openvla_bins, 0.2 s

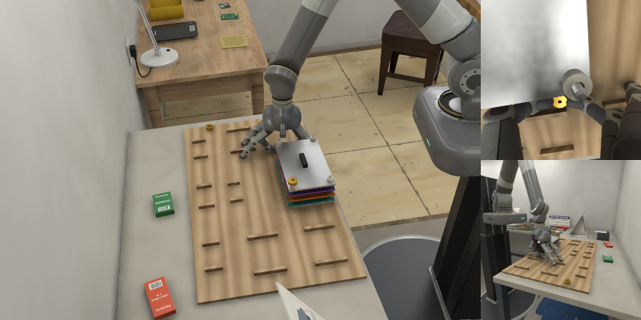R 126 -27 1492, 4 76 65, -100 -3 9, 20, tips 0 -24 157, 30 115 164, 0 18 160, -30 115 165. Base. Camera 966, -7 -76 -65

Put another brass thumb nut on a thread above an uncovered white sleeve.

128 127 127 128 128 128 8 128 128 128 128 125 130 128 127 128 128 126 129 128 128 128
